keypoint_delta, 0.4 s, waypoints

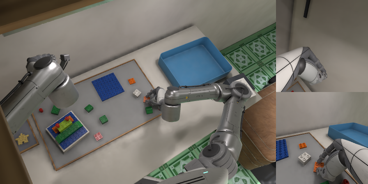R 175 1036 523, -44 88 18, 35 -1 94, 4, tips 16 34 133, 24 60 136, 7 47 75, -11 44 66. L -235 687 489, 8 57 82, 99 0 -10, 0, tips 17 -43 134, 19 -56 136, 7 -47 74, -11 -45 66. Camera 1065, 10 88 47, 99 -12 0

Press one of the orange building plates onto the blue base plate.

R498485501502499504499500495t501518494i497480491m500500496r500501495 L500500501t501498499i500504499m500500500r500501501
